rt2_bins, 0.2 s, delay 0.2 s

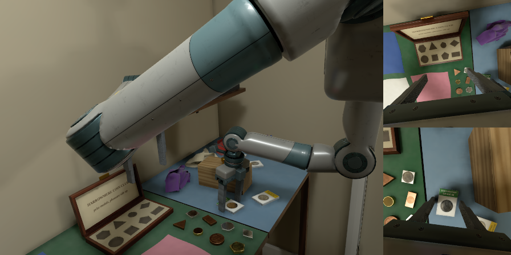R 460 -109 17, 14 -3 -99, -20 -98 0, 78. L 614 123 216, 0 0 -100, 0 -100 0, 128. Base. Camera 8 659 589, 59 -75 -30, -80 -60 -8

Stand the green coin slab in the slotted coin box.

0 133 127 129 132 150 128 101 128 128 128 128 128 128 0 128 128 128
